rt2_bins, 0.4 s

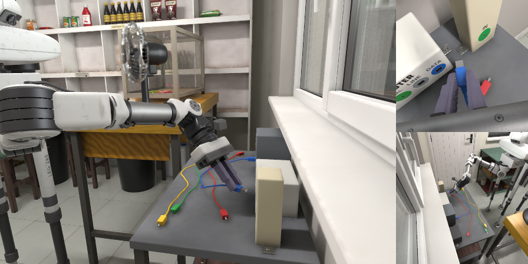R 844 52 818, 61 -27 -74, -40 -92 1, 14. Base. Camera 927 -535 1095, -28 93 -23, 96 28 -3

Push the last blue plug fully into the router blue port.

0 127 142 119 128 129 184 255 128 128 128
